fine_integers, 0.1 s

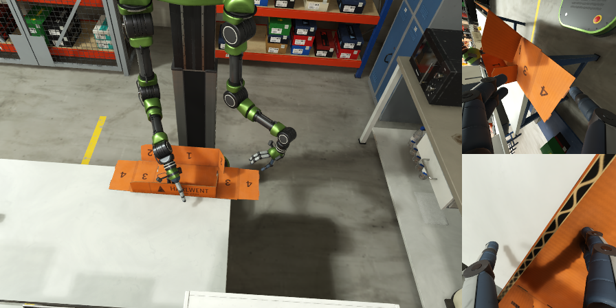R 511 -35 837, 21 15 -97, -79 -55 -25, 126, tips 0 -76 145, 12 74 147, -12 74 147. L 342 377 875, 24 -75 -62, -16 60 -78, 99, tips 0 59 146, 12 -58 146, -12 -58 147. Base. Camera 1489 193 2354, -63 2 -77, -4 100 5
51052,-3458,83659,-25789,13435,-1698,12610,0,-7581,14538,1151,7398,14679,-1151,7363,14688,34150,37667,87510,-3772,26807,-12858,9940,0,5867,14557,1152,-5780,14649,-1151,-5786,14681,0,0,0

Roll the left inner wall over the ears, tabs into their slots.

50598,-3306,82646,-25554,13095,-1893,12610,0,-7460,14572,1152,7226,14764,-1151,7186,14728,30810,42984,82863,-5167,26864,-12006,9990,0,5892,14553,1151,-5816,14643,-1152,-5770,14668,6,-20,-3
